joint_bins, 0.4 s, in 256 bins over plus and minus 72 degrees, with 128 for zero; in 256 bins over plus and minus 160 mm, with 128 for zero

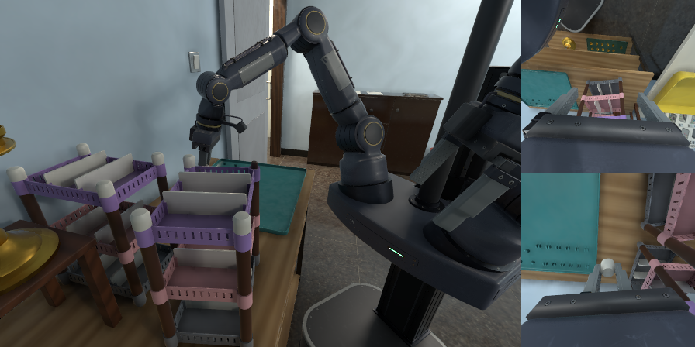R joints 8 24 0 90 -31 55 40, 519 -341 982, 17 -12 -98, 56 83 0, 25. L joints -10 -14 6 119 -6 60 -30, 337 157 1102, 29 -29 -91, 71 70 0, 110. Torso joints 500. Base. Camera 683 299 1273, -43 -79 -43, -88 48 0

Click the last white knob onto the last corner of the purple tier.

108 117 135 134 128 145 140 0 128 128 128 128 128 128 128 255 128 128 128 128
